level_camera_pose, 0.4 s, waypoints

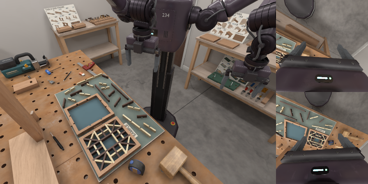R 11 324 511, 0 100 1, 91 1 -42, 110. L 414 413 448, 0 100 1, 91 1 -42, 110. Base. Camera 702, -1 68 73, 100 2 0
R503581378500600501591501458110 L603603362500600501591501458110 B500500500

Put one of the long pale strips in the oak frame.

R502581378500600500591500458110 L603603362500600500591500458110 B515517527
